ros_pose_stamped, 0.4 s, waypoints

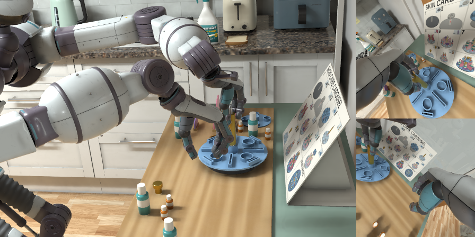R 802 -295 212, -1 0 -100, 95 30 -1, 38, tips 21 29 153, 34 87 155, 9 87 155. L 847 4 166, 1 0 -100, -40 -92 0, 29, tips 21 -33 153, 34 -83 155, 9 -83 154. Base. Camera 963 -1377 821, -18 89 -42, 98 16 -8
right_pose: {position: {x: 0.8021, y: -0.2950, z: 0.2123}, orientation: {x: -0.590, y: -0.807, z: 0.004, w: 0.004}}
right_gripper: {position: 0.0377}
right_thumb: {thumb_x: 0.0215, thumb_y: 0.0287, thumb_z: 0.1530}
right_index: {index_x: 0.0338, index_y: 0.0866, index_z: 0.1546}
right_middle: {middle_x: 0.0095, middle_y: 0.0870, middle_z: 0.1548}
left_pose: {position: {x: 0.8470, y: 0.0044, z: 0.1661}, orientation: {x: -0.979, y: 0.202, z: -0.003, w: 0.002}}
left_gripper: {position: 0.0289}
left_thumb: {thumb_x: 0.0215, thumb_y: -0.0333, thumb_z: 0.1529}
left_index: {index_x: 0.0337, index_y: -0.0825, index_z: 0.1547}
left_middle: {middle_x: 0.0090, middle_y: -0.0826, middle_z: 0.1541}
base: {forward: 0.0000, left: 0.0000, turn_left: 0.000}

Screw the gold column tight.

right_pose: {position: {x: 0.8023, y: -0.2931, z: 0.2131}, orientation: {x: -0.590, y: -0.807, z: 0.004, w: 0.003}}
right_thumb: {thumb_x: 0.0216, thumb_y: 0.0285, thumb_z: 0.1530}
right_index: {index_x: 0.0338, index_y: 0.0864, index_z: 0.1548}
left_pose: {position: {x: 0.8470, y: 0.0064, z: 0.1658}, orientation: {x: -0.979, y: 0.203, z: 0.000, w: 0.005}}
left_thumb: {thumb_x: 0.0215, thumb_y: -0.0335, thumb_z: 0.1528}
left_index: {index_x: 0.0332, index_y: -0.0831, index_z: 0.1547}
base: {forward: 0.0001, left: 0.0002, turn_left: 0.000}
